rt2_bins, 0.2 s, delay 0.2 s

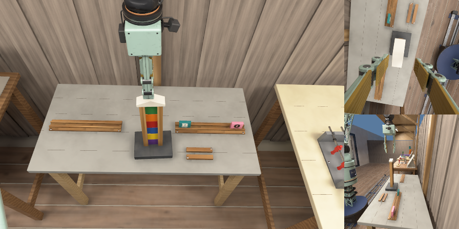R 742 -157 448, 1 0 -100, -100 -4 -1, 66. Base. Camera 232 -202 1017, 57 -4 -82, -2 -100 4

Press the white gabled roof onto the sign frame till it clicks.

0 120 130 131 128 128 128 159 128 128 128
